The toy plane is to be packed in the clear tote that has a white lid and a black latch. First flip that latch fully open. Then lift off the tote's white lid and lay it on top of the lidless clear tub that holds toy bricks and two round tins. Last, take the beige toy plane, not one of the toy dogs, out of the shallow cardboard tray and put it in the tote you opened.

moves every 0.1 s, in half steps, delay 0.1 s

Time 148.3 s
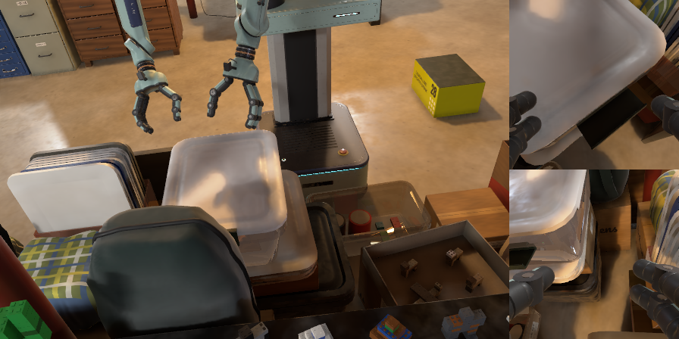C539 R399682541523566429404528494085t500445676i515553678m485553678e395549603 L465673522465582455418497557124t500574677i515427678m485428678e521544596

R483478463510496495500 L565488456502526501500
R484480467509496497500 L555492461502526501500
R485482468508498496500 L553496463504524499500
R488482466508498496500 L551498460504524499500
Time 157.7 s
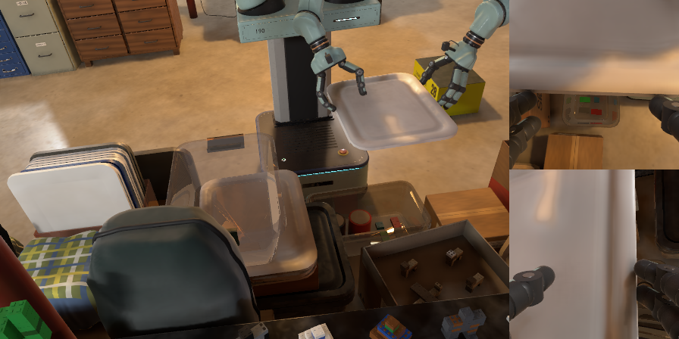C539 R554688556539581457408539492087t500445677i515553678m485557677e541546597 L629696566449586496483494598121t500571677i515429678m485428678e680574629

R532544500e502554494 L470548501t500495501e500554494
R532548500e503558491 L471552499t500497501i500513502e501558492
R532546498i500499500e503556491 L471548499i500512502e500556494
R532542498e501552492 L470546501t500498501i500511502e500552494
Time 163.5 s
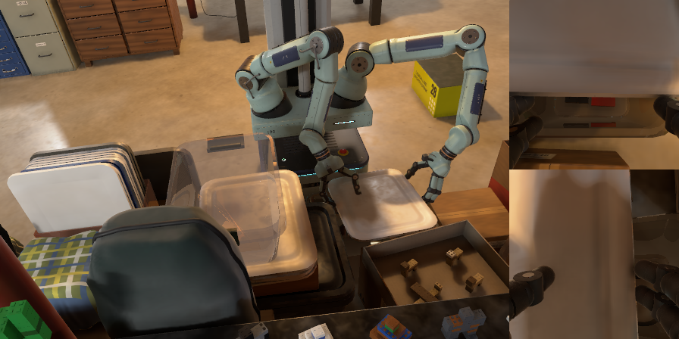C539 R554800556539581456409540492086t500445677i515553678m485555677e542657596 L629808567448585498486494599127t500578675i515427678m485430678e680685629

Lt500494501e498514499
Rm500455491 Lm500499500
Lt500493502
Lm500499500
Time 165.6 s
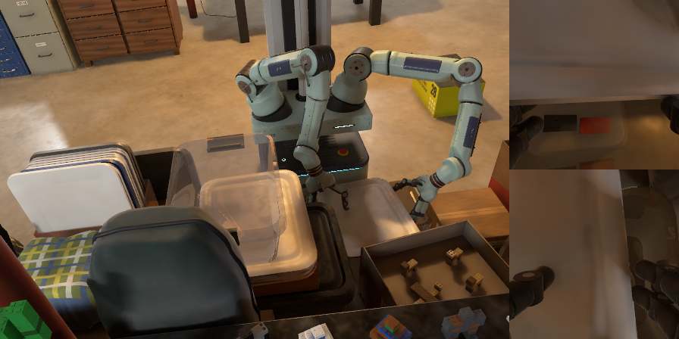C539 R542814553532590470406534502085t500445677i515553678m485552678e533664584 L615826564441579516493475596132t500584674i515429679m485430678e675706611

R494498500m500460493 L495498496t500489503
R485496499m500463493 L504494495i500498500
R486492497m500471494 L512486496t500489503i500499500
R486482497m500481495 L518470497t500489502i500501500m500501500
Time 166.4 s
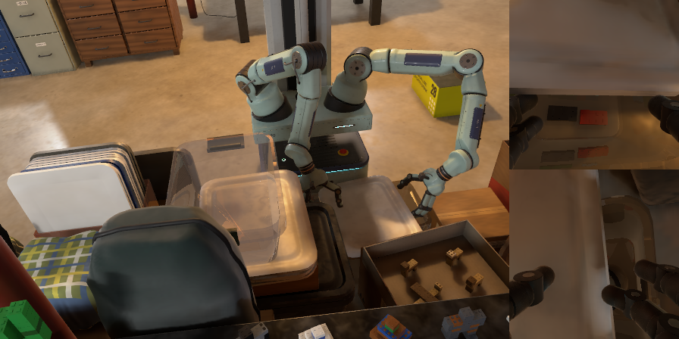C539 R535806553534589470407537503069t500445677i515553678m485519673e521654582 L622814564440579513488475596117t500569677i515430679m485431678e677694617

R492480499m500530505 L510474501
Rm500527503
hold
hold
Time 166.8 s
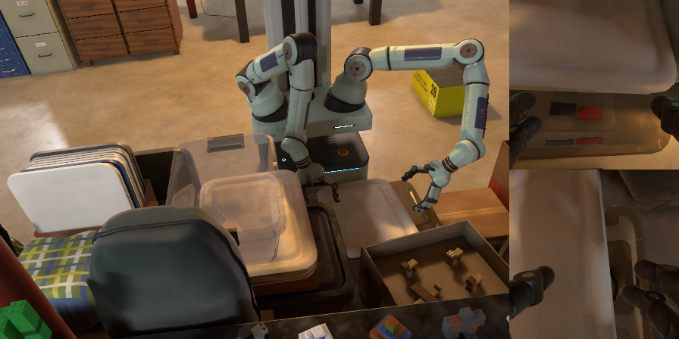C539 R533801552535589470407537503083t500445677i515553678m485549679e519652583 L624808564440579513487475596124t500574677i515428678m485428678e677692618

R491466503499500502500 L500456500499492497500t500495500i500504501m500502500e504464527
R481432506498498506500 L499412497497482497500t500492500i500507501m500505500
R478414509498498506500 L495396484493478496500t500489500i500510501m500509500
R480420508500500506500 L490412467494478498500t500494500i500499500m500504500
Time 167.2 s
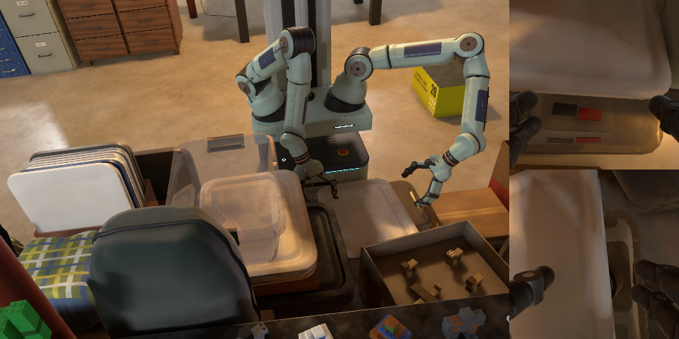C539 R530792553533589469406535502085t500445677i515553678m485553678e514640590 L624797563441581506479477595115t500568677i515432678m485431678e676680625

R478420508500500506500 L485424444496480499500i500502500m500503500
R478418509500498506500 L482434427497480497500t500506500
R477420507498498506500 L477438417495480496500t500503500i500503500m500504500
R474420508497498508500 L478438415494480498500t500498500i500504500e478472478
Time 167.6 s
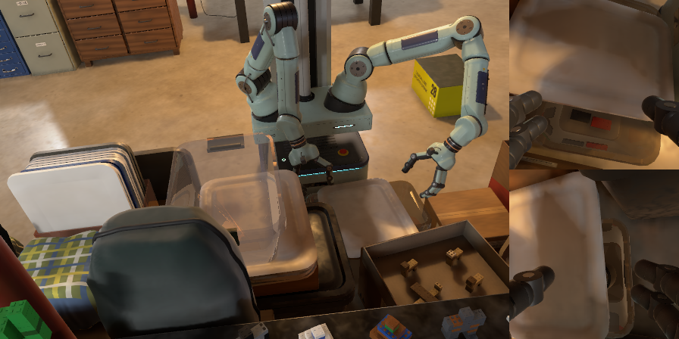C539 R526775555529590469405531501085t500445677i515553678m485553678e500625603 L621781550443582495464481591110t500567677i515435679m485435678e672669622

R472422508499498508500 L478438415494480498500t500494500m500504500e478476478
R468422506499500508500 L478438415495480496500i500504500e475472475
R465424505499500510500 L478438415495478496500t500493500i500505500m500506500
R465426505499498510500 L480442415495478496500t500502500i500500499m500501500
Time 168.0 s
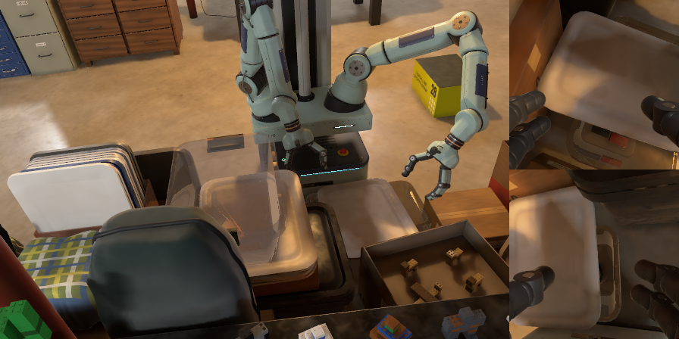C539 R519758557525591468403526500085t500445677i515553678m485553678e479615616 L617768532447583485451484586101t500562677i515438678m485439678e666664617

R461426504499498510500 L479446413493480496500t500503500i500500499
R459426503499498510500e402490560 L477452412493480496500t500502500i500499500
R460426506499498510500e420494564 L475460410493476496500
R460428506499498508500 L476470408493474496500
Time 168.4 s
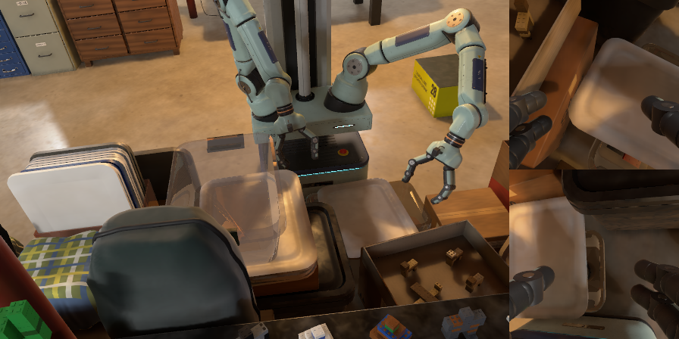C539 R510743558519592467402519498085t500445677i515553678m485553678e458612628 L612757513452584474438489578101t500563677i515439678m485440678e658659608

R456432504499498510500 L473478404491470495500
R453438503499498510500 L471488404491466495500
R446446503497498509500 L470496401492466493500
R440454503497498508500 L470502399490466492500
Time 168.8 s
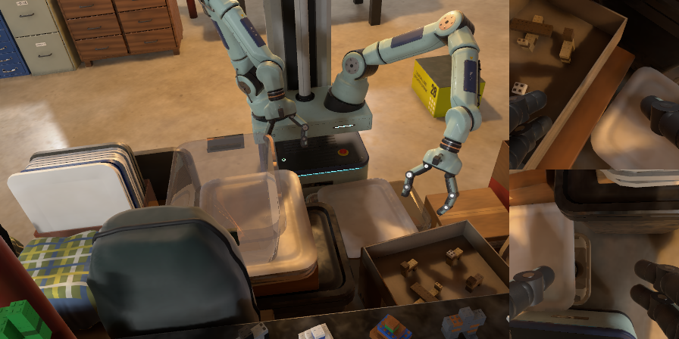C539 R501729559513593465401513497085t500445677i515553678m485553678e444613641 L607753492462584460422494563100t500562677i515439678m485440678e647657597

R433462505499500508500 L471506398490466492500e422498436
R427468505499500508500 L471506398490464492500e414502435
R423474504499500508500 L469508397492464493500
R418478504499500508500 L469506397491466491500
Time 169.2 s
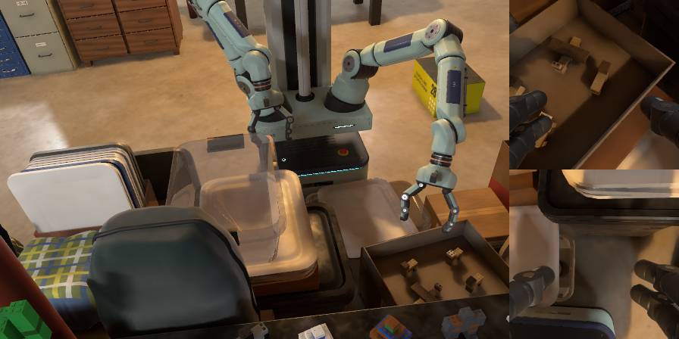C539 R486721560509593464400508496085t500445677i515553678m485553678e433617651 L601754470476582449409500542100t500562677i515439678m485440678e630659583

R418480504499498508500 L473510403491468491500
R418480504499498508500 L478514408492472493500
R420480505499500508500 L486524417494478494500
R425480504500500506500 L492530430496484494500
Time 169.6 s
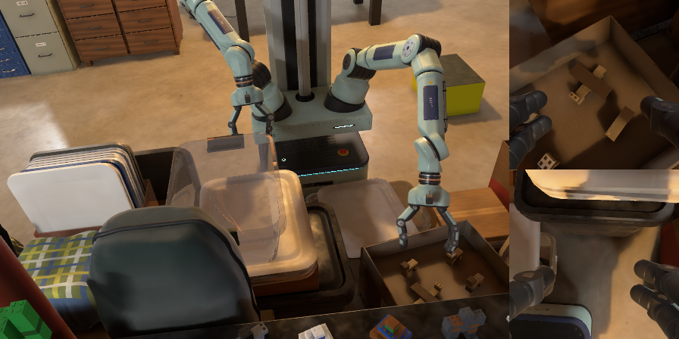C539 R469716561505593463400503494085t500445677i515553678m485553678e425621661 L596756450491581441403506522100t500562677i515439678m485440678e611667570

R453488503499500504500 L497522457
R482496503 L501510484496496499500
hold
hold
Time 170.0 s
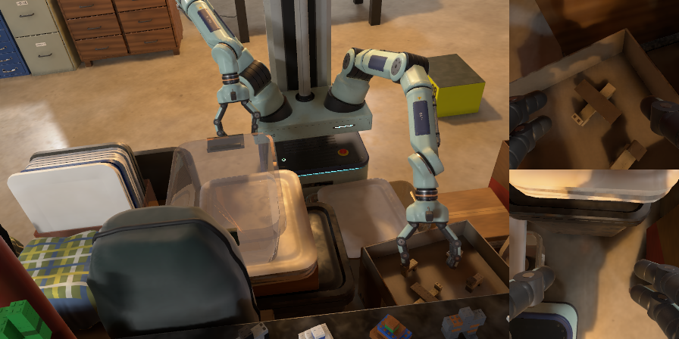C539 R460714562503593462400501494085t500445677i515553678m485553678e423623665 L595760442496580440402507516100t500562677i515439678m485440678e606672567

R501500498
hold
hold
hold
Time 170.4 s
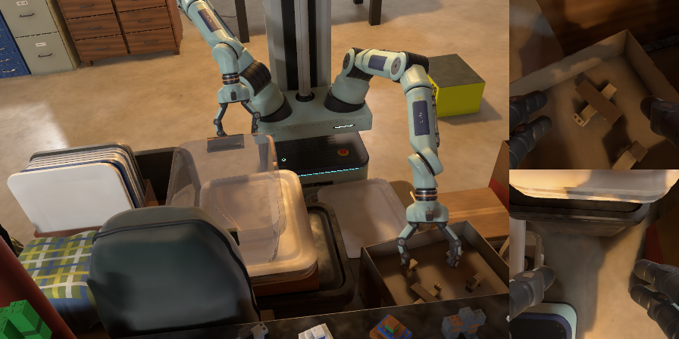C539 R460714561503593462400500494085t500445677i515553678m485553678e423623664 L595760442496579439402508516100t500562677i515439678m485440678e606672567

R501498498
hold
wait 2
L499542485
L496582467498502499500
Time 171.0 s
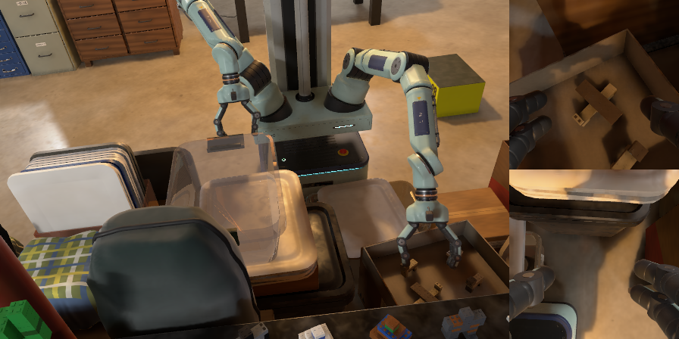C539 R460714561503593462400500494085t500445677i515553678m485553678e423623664 L595760442496579439402508516100t500562677i515439678m485440678e606674566

L496600463
L497582465
R500500500 L495570471
L497562476
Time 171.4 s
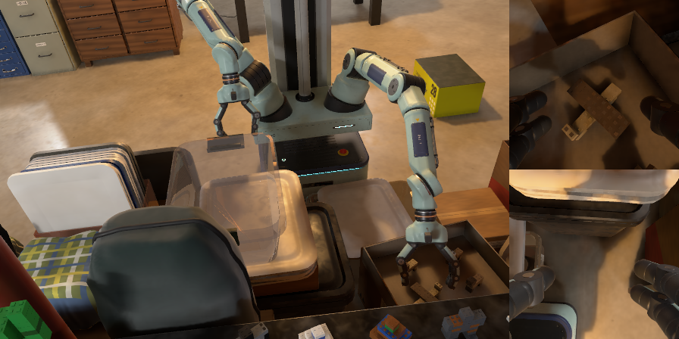C539 R460714561503593462400500494085t500445677i515553678m485553678e423623664 L595779435496579439402508517100t500562677i515439678m485440678e602695560

L499546485
L498534493
L499516497
L501506498498500499500
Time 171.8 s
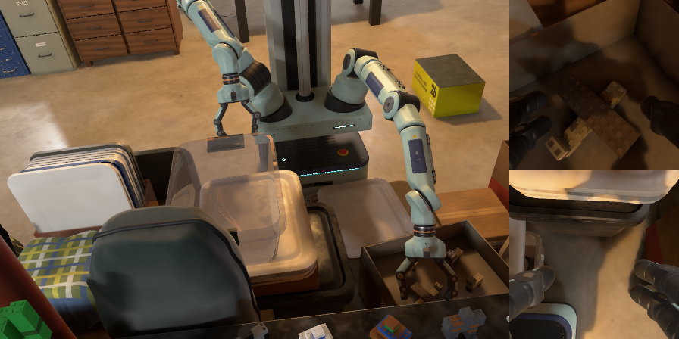C539 R460714561503593462400500494085t500445677i515553678m485553678e423623664 L594788432496579439402508517100t500562677i515439678m485440678e600704559

hold
L500500500
hold
Lt500496500i500503500m500503500
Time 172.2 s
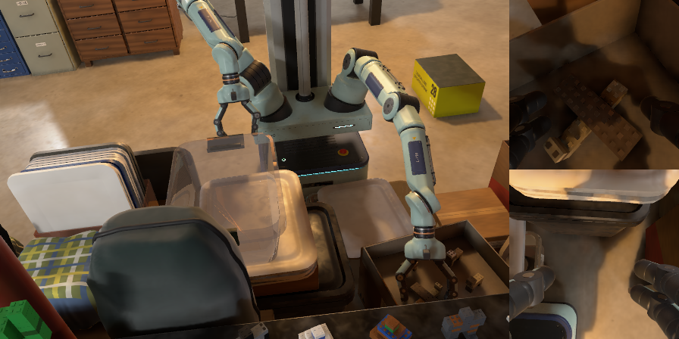C539 R460714561503593462400500494085t500445677i515553678m485553678e423623664 L594788432496579438402508517100t500562677i515439678m485440678e600704559

Lt500492500i500507500m500506500
Lt500489500i500510500m500510500
Lt500490500i500511500m500511500
Li500511500m500512500
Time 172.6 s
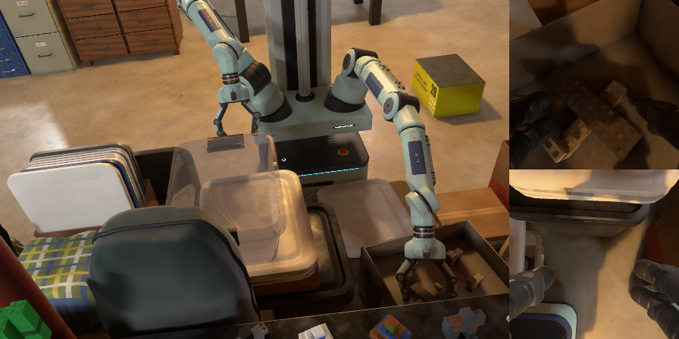C539 R460714561503593462400500494085t500445677i515553678m485553678e423623664 L594788432496579438402508517085t500554677i515447678m485447678e600704559

Lt500495500i500512500m500512500
Lt500494500i500512500m500512500
Lt500491500i500512500m500512500
Lt500490500i500512500m500512500
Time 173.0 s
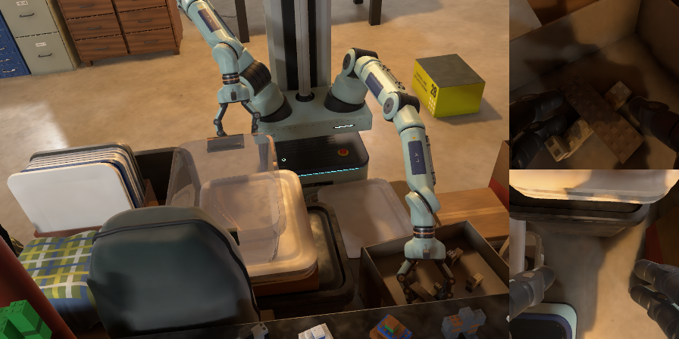C539 R460714561503593462400500494085t500445677i515553678m485553678e423623664 L594788432496579438402508517064t500546677i515460678m485461678e600704559

Lt500489500i500512500m500512500
Lt500497499i500502499m500502499
Lt500491498i500505498m500505498
Lt500485496i500509497m500509497
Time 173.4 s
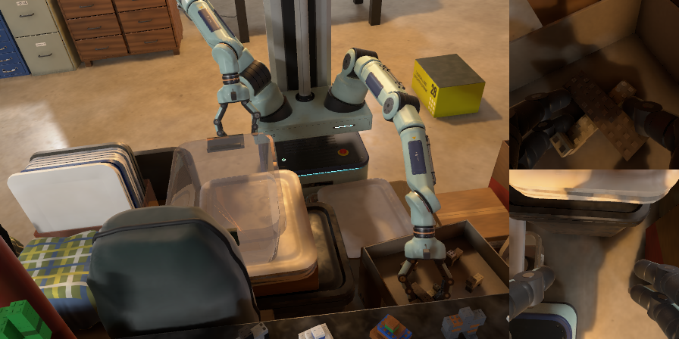C539 R460714561503593462400500494085t500445677i515553678m485553678e423623664 L594788432496579438402508517054t500542677i515465678m485466678e600704559

Lt500484496i500511497m500511497
Lt500484496i500513497m500513497
Lt500485497
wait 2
L500494500
L500482500
L500460506
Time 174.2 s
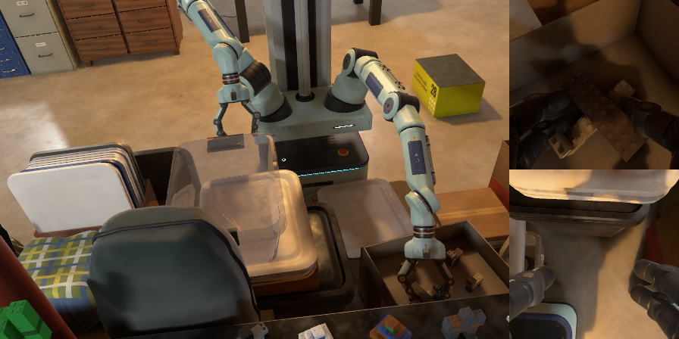C539 R460714561503593462400500494085t500445677i515553678m485553678e423623664 L594787432496579438402508517052t500540676i515465678m485467678e601703559

L501436522
L504418533e529396520
L505412535
L501430528
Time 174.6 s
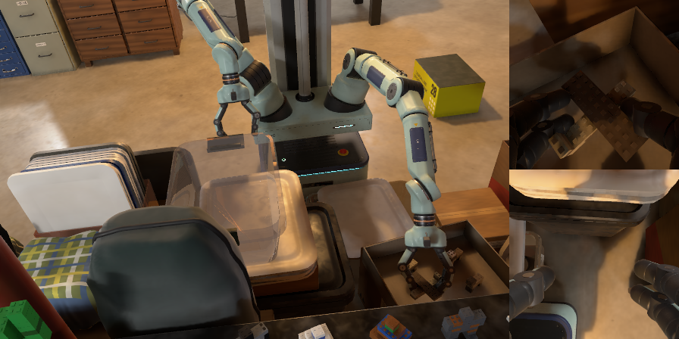C539 R460714561503593463400500494085t500445677i515553678m485553678e423622664 L595774437496578438402508517052t500540676i515465678m485467678e605683563

L501464515
hold
hold
hold
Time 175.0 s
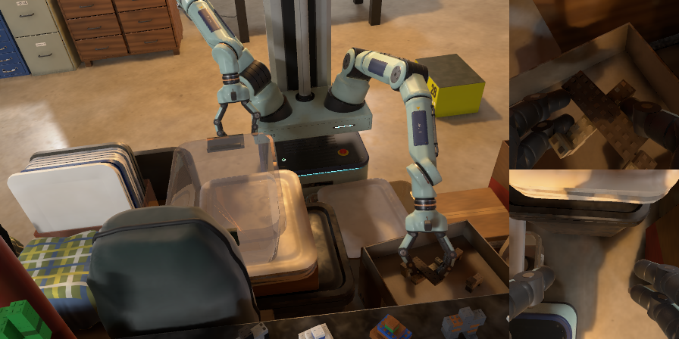C539 R460714561503593462400500494085t500445677i515553678m485553678e423622664 L595767440496579438402508517052t500540676i515465678m485467678e606678564

hold
hold
L478460514500502500500
L459422528500506500500
L451396534500508500500
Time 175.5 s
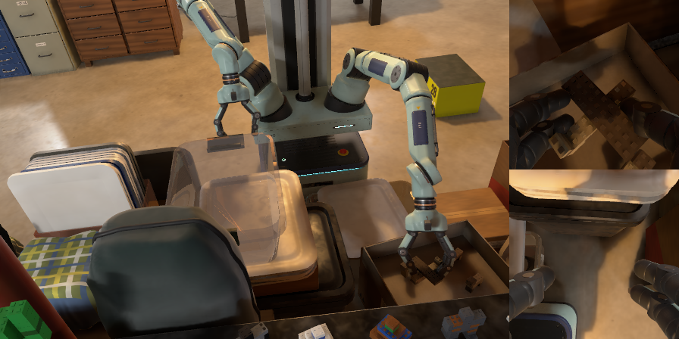C539 R460714561503593463400500494085t500445677i515553678m485553678e423622664 L592762441495578438402508518052t500540676i515465678m485467678e605671567

L454408537502508501500
L452406537500508500500
L450404536500508500500
L453406535502508501500
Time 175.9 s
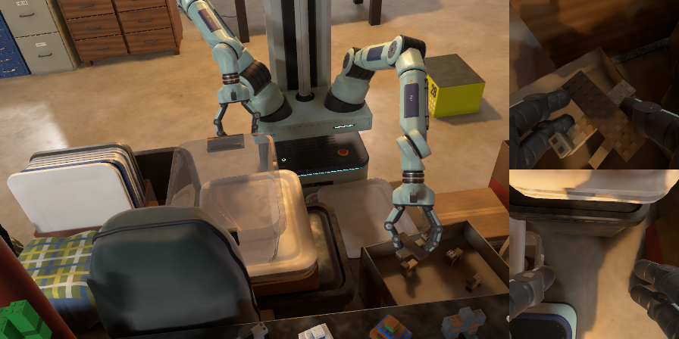C539 R460714561503593463400500494085t500445677i515553678m485553678e423622664 L582741449492578438403508524052t500540676i515465678m485467678e603655575

L453406535502506501500
L450408536502506501500
L445410539502508501500e494454536
L444414540502508501500
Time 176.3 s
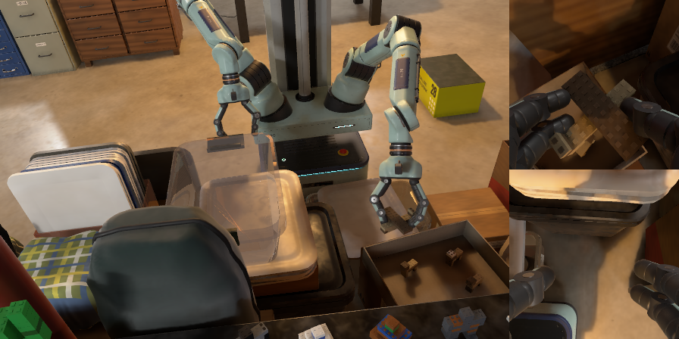C539 R460714561503593463400500494085t500445677i515553678m485553678e423622664 L571722456488578439404508528052t500540676i515465678m485467678e601643583

L440418541500508500500
L434422545500508500500
L431428549503508499500
L429430548503510499500
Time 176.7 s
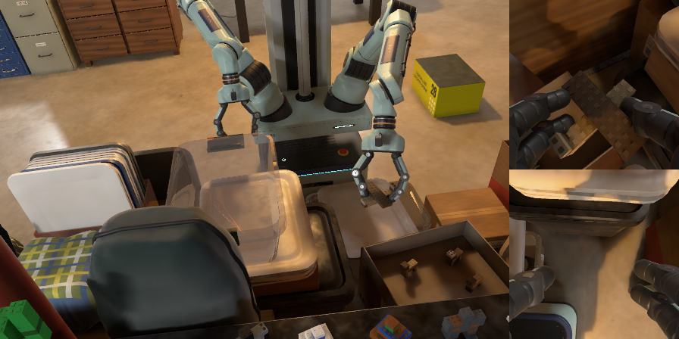C539 R460714561503593463400500494085t500445677i515553678m485553678e423622664 L558705466485578439406508534052t500540676i515465678m485467678e597634591

L427434549500510500500
L429434550500508500500
L426432551502508501500
L427432549502508501500
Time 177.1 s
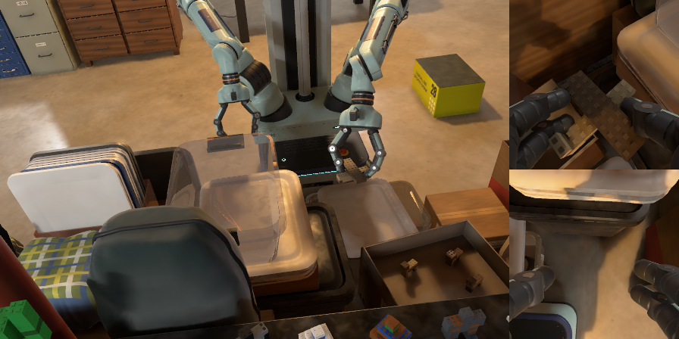C539 R460714561503593463400500494085t500445677i515553678m485553678e423622664 L543691476482578441409509540052t500540676i515465678m485467678e593628598

L427434549500508500500
L425436549500510500500
L423440546500510500500
L418448538500508500500
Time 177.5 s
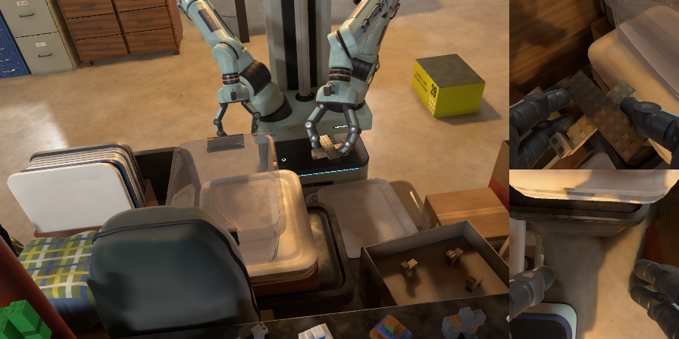C539 R460714561503593463400500494085t500445677i515553678m485553678e423622664 L527677487477578442411508546052t500540676i515465678m485467678e587624604

L412456530500508500500
L404470521502510501500e453514484
L401478513500510500500e447520476
Re494502498 L395488505500510500500
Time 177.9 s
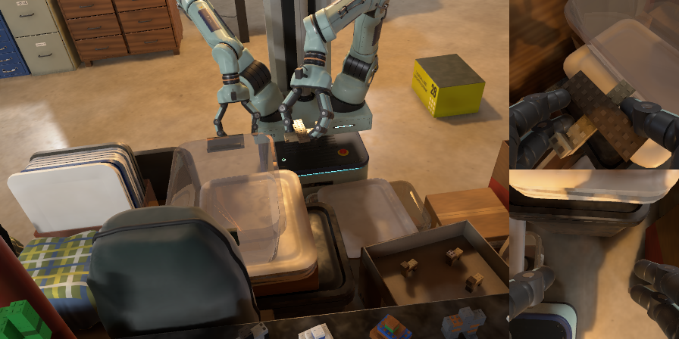C539 R460714561503593462400500494085t500445677i515553678m485553678e423622664 L508669492474579444415508551052t500540676i515465678m485467678e577626601

L389494503500510500500
L393502498500510500500
L398506496499510502500
L408518492499508502500
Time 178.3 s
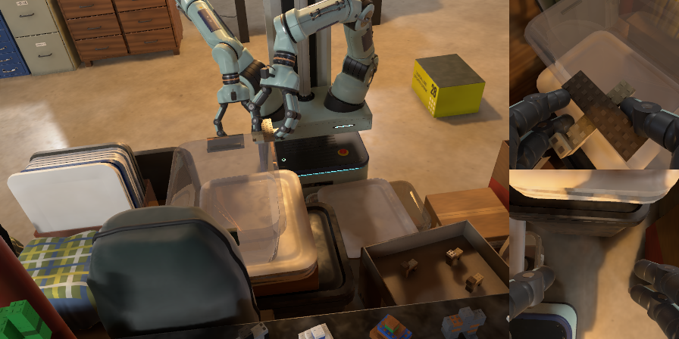C539 R460714561503593462400500494085t500445677i515553678m485553678e422623664 L485668493470579446418508557052t500540676i515465678m485467678e560635595

L420534488497508501500
L436552483
L450566479
L462578475
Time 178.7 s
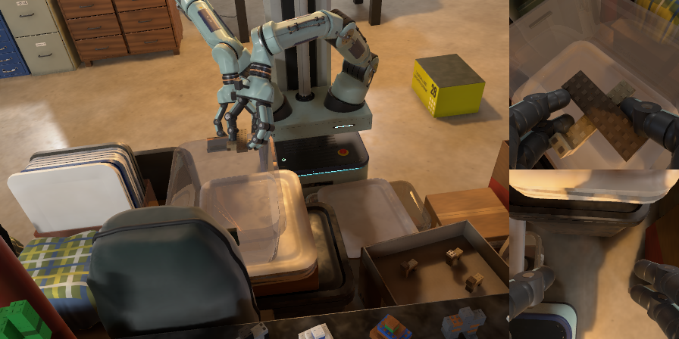C539 R460714561503593462400500494085t500445677i515553678m485553678e422623664 L469676490468579447421508561052t500540676i515465678m485467678e548645590

L472588472
L477590469
L479588470
L480582470
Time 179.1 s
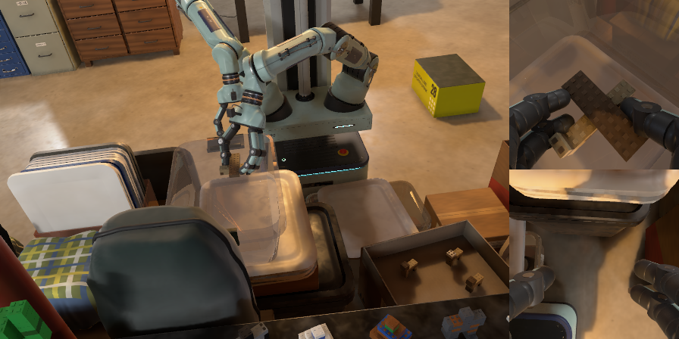C539 R460714561503593462400500494085t500445677i515553678m485553678e422623664 L463695484468579447421508561052t500540676i515465678m485467678e544653585

L482578471
L485572470500500500500
L489568471
L490562473
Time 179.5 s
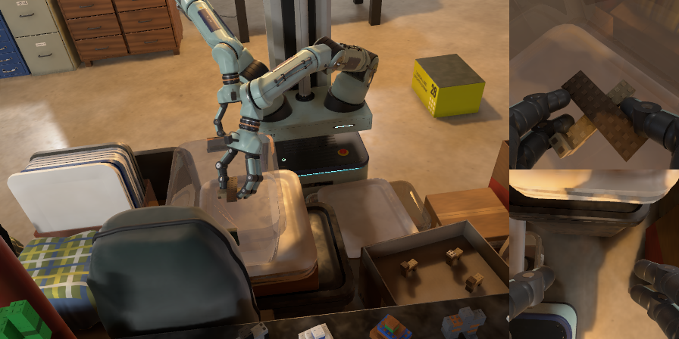C539 R460714561503593462400500494085t500445677i515553678m485553678e422623664 L459711478468579448421508561052t500540676i515465678m485467678e539664581

L491556476
L493546483
L495532490
L497516495
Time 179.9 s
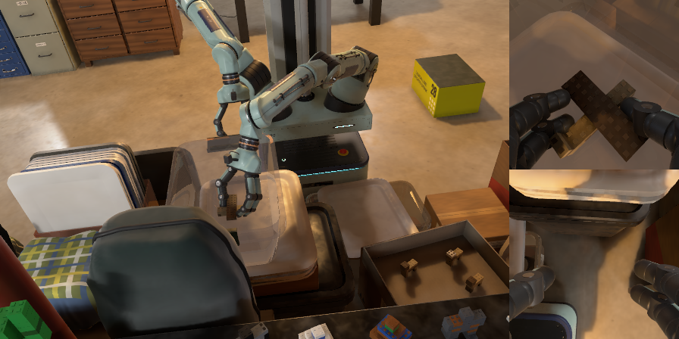C539 R460714561503593462400500494085t500445677i515553678m485553678e422623664 L458722473468579448421508561052t500540676i515465678m485467678e537672578

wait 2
Lt500489498i500510498m500509498
Lt500496499i500504499m500503499
Lt500501500i500499500m500499500
hold
Lt500501500i500499500m500499500
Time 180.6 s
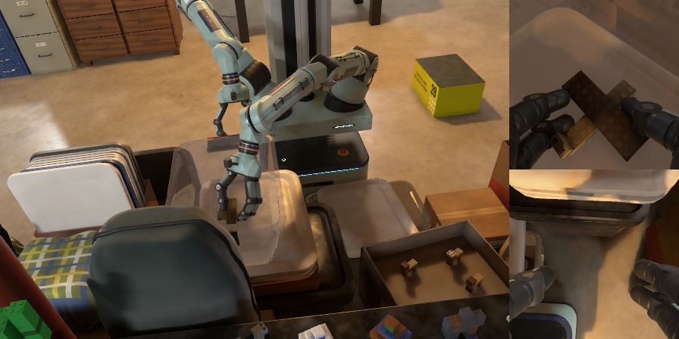C539 R460714561503593462400500494085t500445677i515553678m485553678e422623664 L458723473468579447421508561055t500542676i515464678m485466678e537673578

Li500499500m500499500
Lt500503500i500497500m500497500
Lt500507500i500491500m500490500
Lt500512500i500486500m500484500
Lt500513500i500487500m500485500
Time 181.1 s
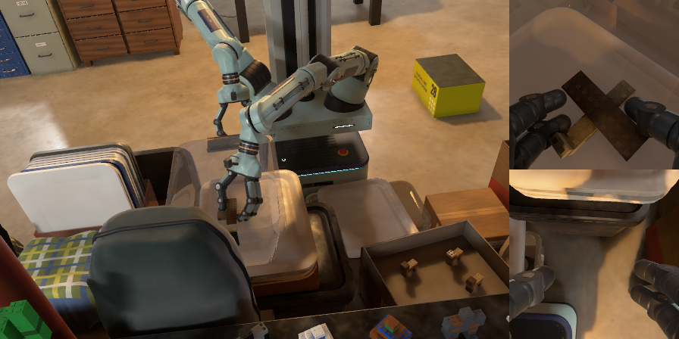C539 R460714561503593462400500494085t500445677i515553678m485553678e422623664 L458723473468579447421508561069t500548676i515456678m485457678e537673578

Lt500507500i500492500m500491500
Lt500501500
L500494500t500498500
L503474505
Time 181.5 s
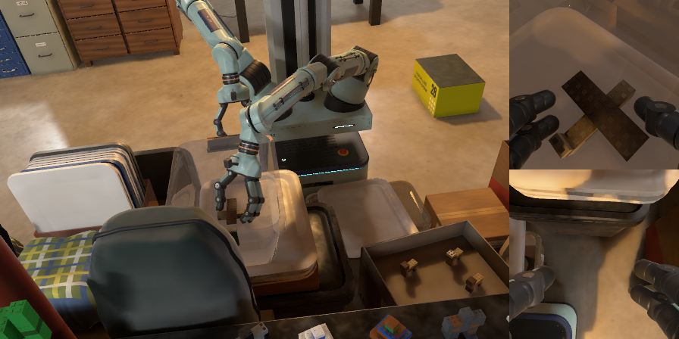C539 R460714561503593462400500494085t500445677i515553678m485553678e422623664 L458723473468579447421508561083t500554676i515449678m485449678e537673578

L505450510
L509430516
L514426522
L518418527
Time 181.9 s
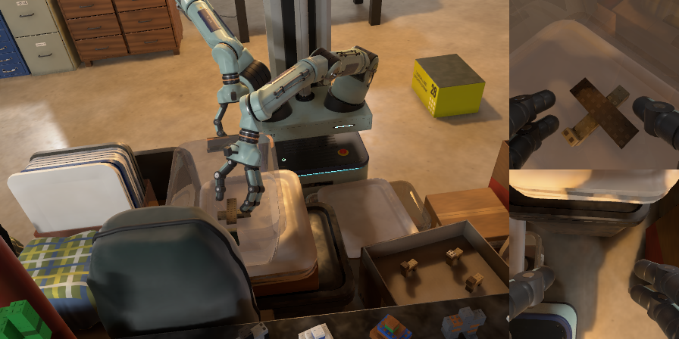C539 R460714561503593462400501494085t500445677i515553678m485553678e422623664 L459710476467578447421508561083t500554676i515449678m485449678e539665581

L520414534e529440520
L523410537e532440523
L525408538
L525408540
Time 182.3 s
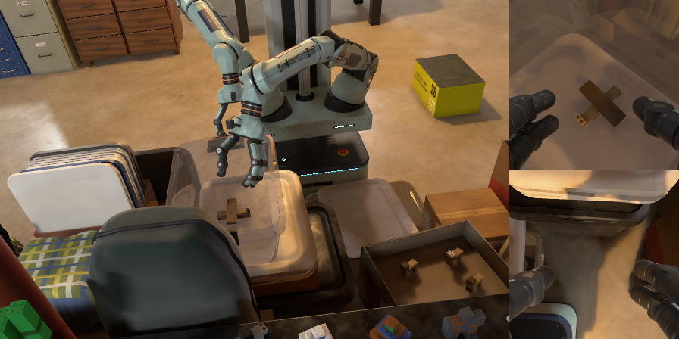C539 R460714561503593463400501494085t500445677i515553678m485553678e422623664 L464692483467578447421508561083t500554676i515449678m485449678e545652586

L526410542
L529414546
L532418551
L536424556
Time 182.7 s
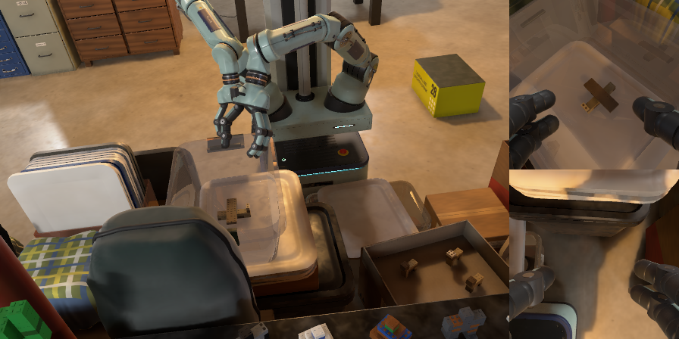C539 R460714561503593463400501494085t500445677i515553678m485553678e422623664 L470673493467578447421508561083t500554676i515449678m485449678e551640593

L539430561
L541434566
L542436569
L544438570
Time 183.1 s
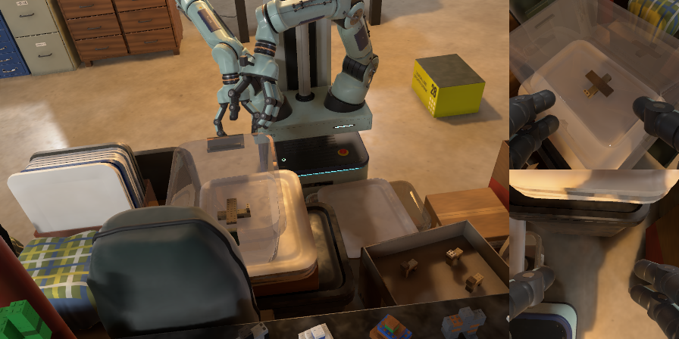C539 R460714561503593463400501494085t500445677i515553678m485553678e422623664 L478659507467578447421508561083t500554676i515449678m485449678e562627604

L540442564
L525462540
L510486514
hold
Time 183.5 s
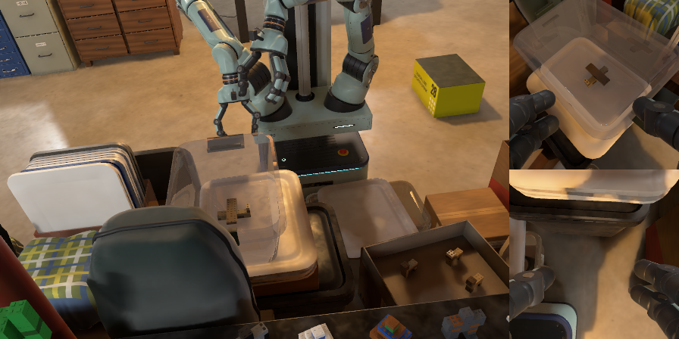C539 R460714561503593463400501494085t500445677i515553678m485553678e422623664 L484651516467578447421508561083t500554676i515449678m485449678e568621611

hold
hold
hold
hold
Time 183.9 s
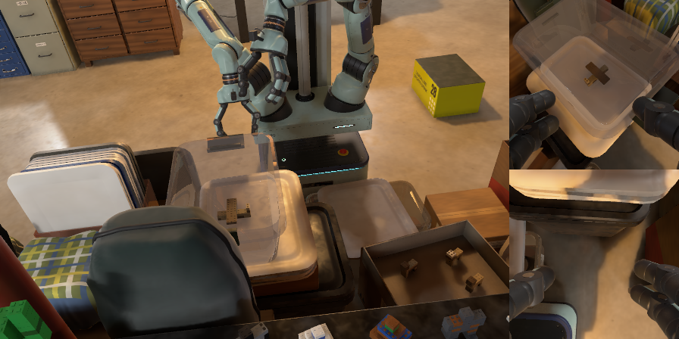C539 R460714561503593462400500494085t500445677i515553678m485553678e422623664 L484651516467579447421508561083t500554676i515449678m485449678e568621611

hold
hold
hold
hold
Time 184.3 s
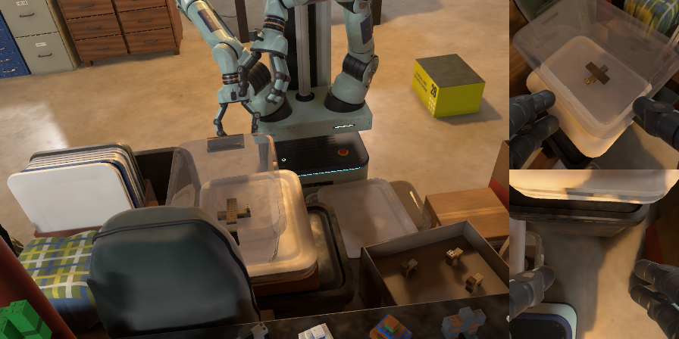C539 R460714561503593462400500494085t500445677i515553678m485553678e422623664 L484651516468579447421508561083t500554676i515449678m485449678e568621611

done
